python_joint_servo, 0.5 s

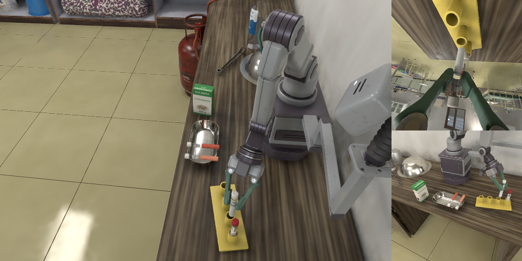R joints -60 42 140 -8 -42 0, 194 376 941, 24 60 -77, -92 38 1, 15. Camera 242 753 1615, 9 -68 -73, -99 -11 -2
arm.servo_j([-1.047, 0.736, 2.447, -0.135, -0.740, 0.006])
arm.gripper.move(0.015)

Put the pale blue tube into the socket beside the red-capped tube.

arm.servo_j([-1.026, 0.821, 2.440, -0.143, -0.815, -0.011])
arm.gripper.move(0.010)
